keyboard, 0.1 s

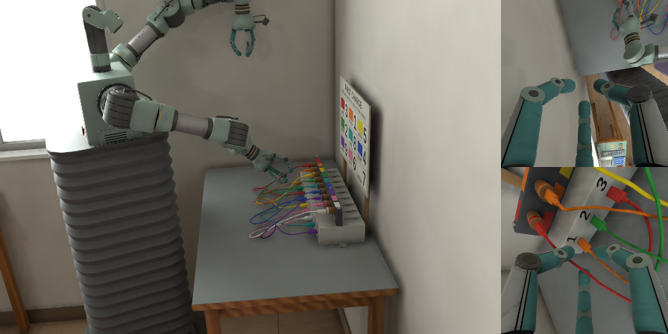R 85 829 1843, 77 64 3, -64 77 -3, 32, tips 0 -24 146, 21 12 146, -21 12 146. L -46 375 2044, 0 100 0, 37 0 -93, 30, tips 0 23 147, 20 -11 147, -20 -11 147. Camera 902, -3 39 92, 100 7 0

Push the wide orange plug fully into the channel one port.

R> d2 f2
